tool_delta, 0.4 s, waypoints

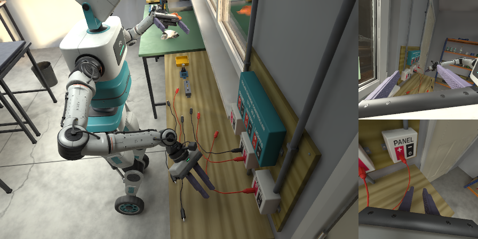R 48 807 467, 54 74 -41, -59 -1 -80, 30. L -56 491 1200, 39 7 -92, -87 -32 -39, 128. Base. Camera 948, -5 68 73, 100 7 0

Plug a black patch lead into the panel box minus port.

R419547494467502538500 L500500499 B500500500
